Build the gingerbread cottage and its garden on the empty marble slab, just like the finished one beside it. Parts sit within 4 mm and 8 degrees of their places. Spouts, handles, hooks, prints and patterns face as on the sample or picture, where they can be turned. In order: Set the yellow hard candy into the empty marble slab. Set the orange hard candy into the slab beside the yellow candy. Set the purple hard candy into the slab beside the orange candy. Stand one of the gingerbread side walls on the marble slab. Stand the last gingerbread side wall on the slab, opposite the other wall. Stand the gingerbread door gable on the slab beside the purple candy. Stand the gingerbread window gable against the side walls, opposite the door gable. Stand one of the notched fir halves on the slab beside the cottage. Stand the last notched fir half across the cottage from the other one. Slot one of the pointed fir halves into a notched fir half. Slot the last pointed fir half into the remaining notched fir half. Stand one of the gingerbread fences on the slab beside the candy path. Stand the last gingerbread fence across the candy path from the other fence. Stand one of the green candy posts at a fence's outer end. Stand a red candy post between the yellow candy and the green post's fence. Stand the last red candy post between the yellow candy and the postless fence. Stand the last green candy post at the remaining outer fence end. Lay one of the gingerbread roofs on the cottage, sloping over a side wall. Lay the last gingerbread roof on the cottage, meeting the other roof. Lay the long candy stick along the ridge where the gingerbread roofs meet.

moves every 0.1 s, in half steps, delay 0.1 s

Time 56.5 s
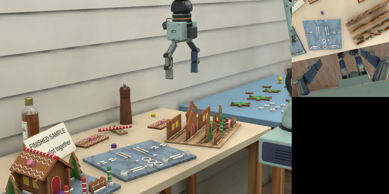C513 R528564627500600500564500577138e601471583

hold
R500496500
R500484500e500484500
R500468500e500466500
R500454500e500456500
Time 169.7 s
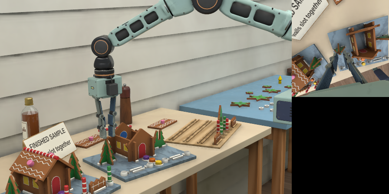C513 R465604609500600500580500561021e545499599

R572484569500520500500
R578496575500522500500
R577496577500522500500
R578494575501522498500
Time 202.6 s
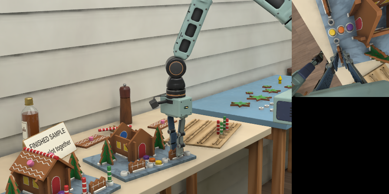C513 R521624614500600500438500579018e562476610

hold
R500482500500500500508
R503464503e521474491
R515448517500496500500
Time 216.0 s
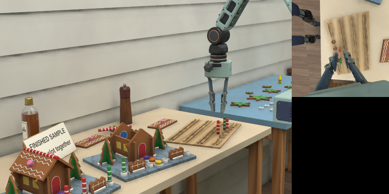C513 R568606681500600500407500537025e606466644

hold
hold
R501512498
R501526496
R501538496
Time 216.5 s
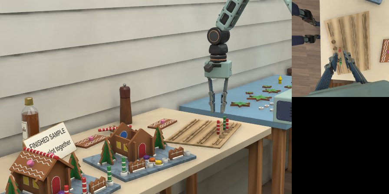C513 R568607681500600500407500537025e605466644

R501546496
R501544498
R500538500
R500524500
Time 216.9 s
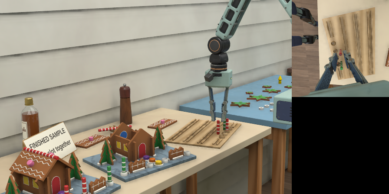C513 R568616680500600500407500537025e602471649

R500512500
hold
R500502500
hold
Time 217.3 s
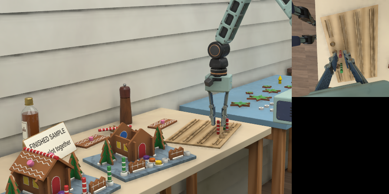C513 R568619681500600500407500537025e600473650

hold
R500500500500500500482
hold
hold
hold
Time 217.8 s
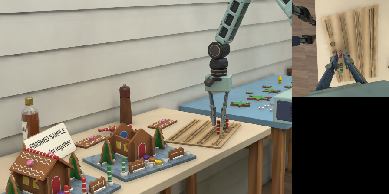C513 R568619680500600500407500537015e600473650

hold
hold
hold
R500500500500500500505
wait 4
R500480500
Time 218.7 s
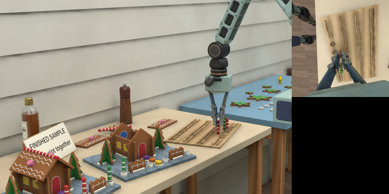C513 R568619681500600500407500537010e600474650

R497458497
R483442478
R465440457
R448460435
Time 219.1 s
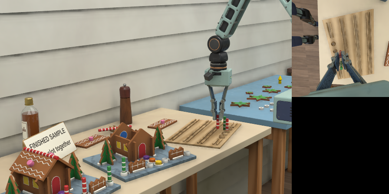C513 R567612679500600500407500537010e603468646

R435484419
R428496414
R426496414
R429498412
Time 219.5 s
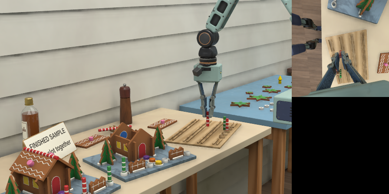C513 R553606663500600501407500537010e595464636

R431498413
R431498413
R429496412
R430496415
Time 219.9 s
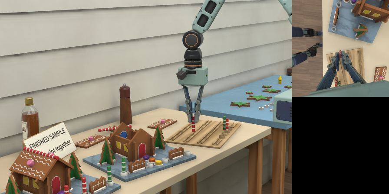C513 R538605644500600501407500537010e585464627

R428496414
R429498412
R431498413
R431496413
